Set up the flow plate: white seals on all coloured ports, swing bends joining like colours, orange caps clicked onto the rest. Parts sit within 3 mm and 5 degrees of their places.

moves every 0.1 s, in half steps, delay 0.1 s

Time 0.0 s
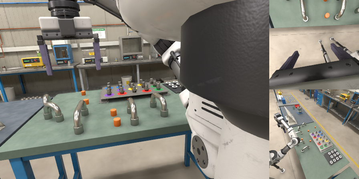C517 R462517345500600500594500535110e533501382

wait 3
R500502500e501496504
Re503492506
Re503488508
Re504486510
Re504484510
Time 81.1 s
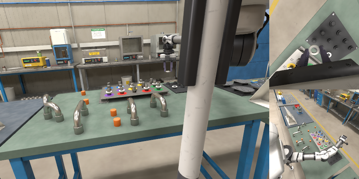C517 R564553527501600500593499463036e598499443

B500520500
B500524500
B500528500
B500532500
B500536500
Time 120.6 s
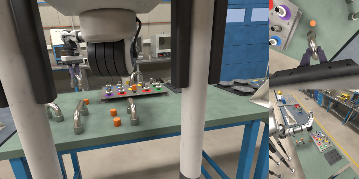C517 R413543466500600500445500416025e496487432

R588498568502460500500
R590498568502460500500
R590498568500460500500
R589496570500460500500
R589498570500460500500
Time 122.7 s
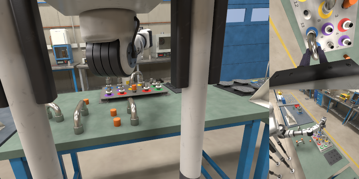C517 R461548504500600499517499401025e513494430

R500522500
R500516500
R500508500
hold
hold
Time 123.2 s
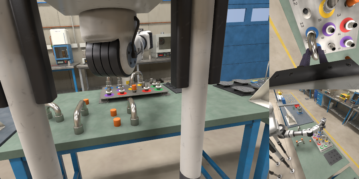C517 R461551504500600500518500402025e513496430

R500506500500500500516
hold
hold
R500506500
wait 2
R500490500
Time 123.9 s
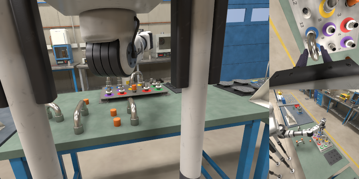C517 R461552504500600500518500402041e514497430

R500474500
R500456498
R499448496
R491458483500504500500
R476478463500508500500
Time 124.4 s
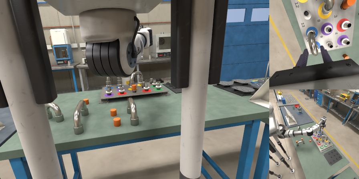C517 R461543504500600500517500402041e513493430

R461494437500510500500
R450500417500514500500
R444500406500516500500
R441500402498516500500
R441500402498516500500
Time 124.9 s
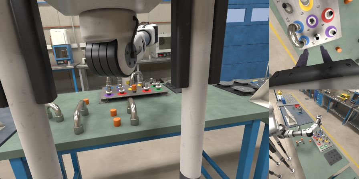C517 R450542485500600501506501400041e519490427

R439500403498518500500
R439500403500518500500
R439500403500516500500e490492502
R441500402498516500500e483496505
R441500402498516500500
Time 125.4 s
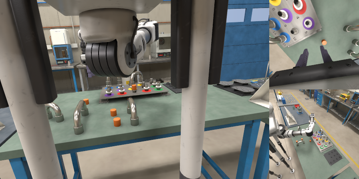C517 R435542460500600501491501400041e520487426

R442500404498518500500
R439500403500516500500
R439500403500516500500
R439500403498516500500
R442500404498518500500
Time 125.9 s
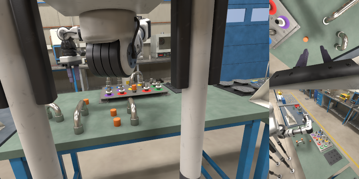C517 R420542434501600501476501403041e511484428

R442500404500518500500
R442512406500516500500
R445534410498514500500
R453546425498512502500
R466548443500510502500
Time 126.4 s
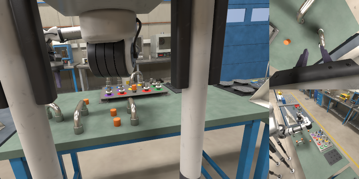C517 R405546411501600500463500407041e495480430

R480534465500506500500
R491518485
hold
hold
hold
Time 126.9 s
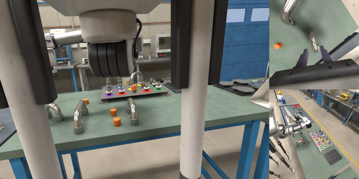C517 R402552405501600500459500409041e488482431

R500518498500500502500
R502538498
R502548498
R500546500
R500536498
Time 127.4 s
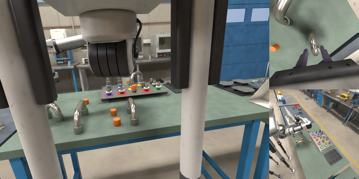C517 R402559404500600500459500409041e488485431

R500524500
R500514500
R500508502
R500504500
hold
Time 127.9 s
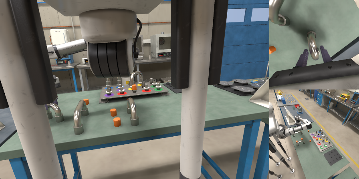C517 R402564404500600500459500409041e487488432

R500500500500500500473
hold
hold
hold
hold
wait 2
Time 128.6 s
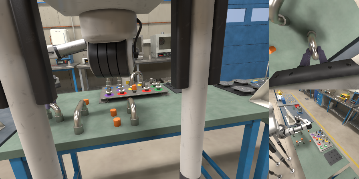C517 R402564404500600500459500409025e487488432

hold
R500498500
R500484500
R500464498
R500436498
R502416500e509468492
R500408500
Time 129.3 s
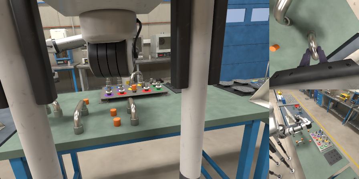C517 R402556404500600500459500409025e488485431

R500412500
R500428500
R500448500
R500474500
R500490500
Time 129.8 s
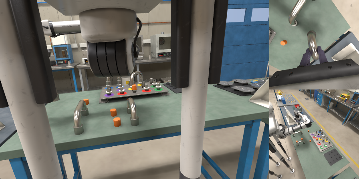C517 R402538404500600500459500409025e490477429

hold
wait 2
B500496500
B500490500
B500484500
B501479500
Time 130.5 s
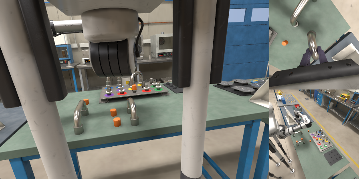C517 R404538405500600500459500409025e491476429

B501474500
B501470501
B500466501
B500463500
B501460500
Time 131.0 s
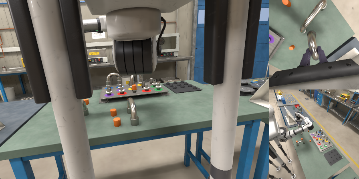C517 R419538407500600500459500409025e504476432

B501457500
B501455501
B501455500
B501455500
B501456500
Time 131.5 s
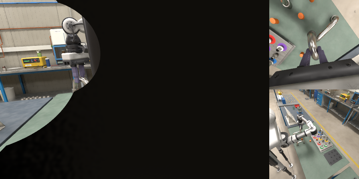C517 R441538411500600500459500409025e526476436

B501456501
B501458501
B501460500
B501464500
B500467500
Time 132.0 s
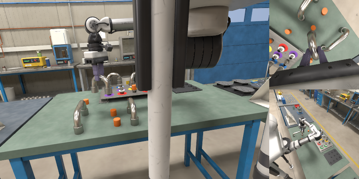C517 R462538415500600500459500409025e547476440

B500471501
B500476500
B501481500
B501486500
B500491500
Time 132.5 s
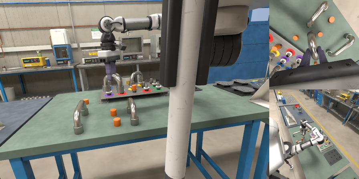C517 R475538418500600500459500409025e561476442

hold
hold
hold
R500498500
hold
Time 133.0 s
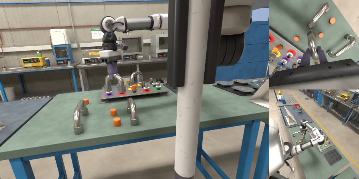C517 R476538418500600500459500409025e563476443

hold
hold
R512498514500506500500
R527498530500512500500
R548496555500522500500
R565496572500530500500
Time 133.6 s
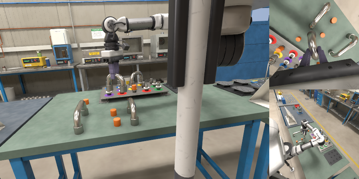C517 R478538421500600500456500410025e567476443

R575498583500534500500
R577498585500534500500
R575498587500536500500
R575496587500536500500
R575496587502536500500
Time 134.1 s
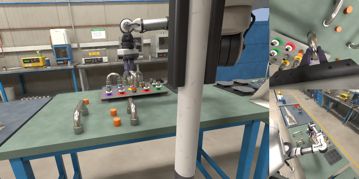C517 R496538441500600500432500427025e587477439

R577498585502534500500
R577498585500534500500
R575498585500536500500
R575496585500536498500
R575498585500534498500
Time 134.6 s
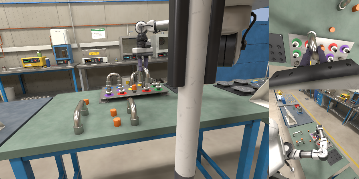C517 R516538463500600500412500452025e602478434

R575502585500534500500
R572510579502534500500
R555520564502526500500
R537528542502518500500
R518520521
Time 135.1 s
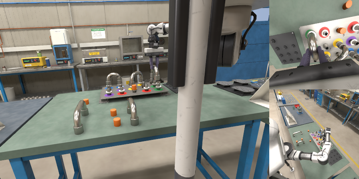C517 R534540484500600500402500479025e608480431

hold
R500498500500500500500
R498496498
R498498498
R498504498
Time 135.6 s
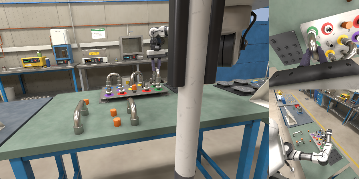C517 R536543486500600501402500483025e608482432

R500512498
R500518498498500498500
R500520500
R500522500
R500522498
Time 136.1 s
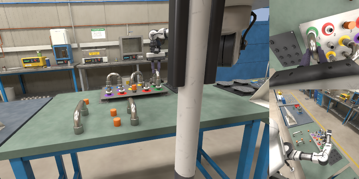C517 R536548486501600500402501483025e608483432

R500520498
R500516500
R500510500
hold
hold
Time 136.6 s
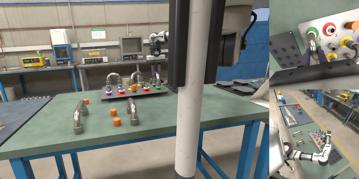C517 R536551486501600500402501482025e608485433

R500508500500500500516
hold
hold
hold
hold
hold
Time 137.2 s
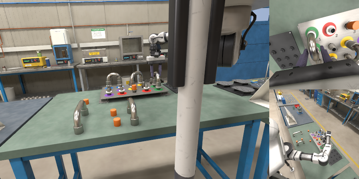C517 R536553486501600500402501482041e608486433

R500488500
R500470500
R500456498
R497450494
R490460479
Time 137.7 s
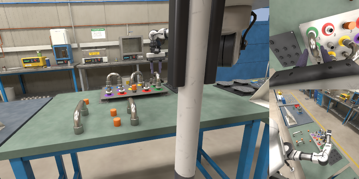C517 R536546486501600500402501482041e608483432

R478480453e507490493
R465496425
R456500404
R452500394
R450500393
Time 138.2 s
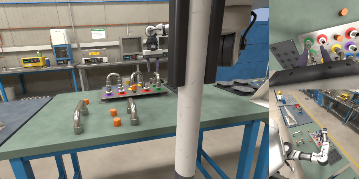C517 R528542469501600500402501482041e609479430

R450500393
R450500393e487504510
R452500392e481520519
R450502393e471514523
R450500393498498500500
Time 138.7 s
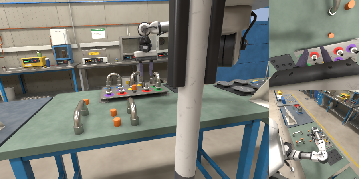C517 R516542442501600500402501482041e606478432

R449500391
R449500391e440502528
R450502393e431518536
R452514396e422514533
R453530400
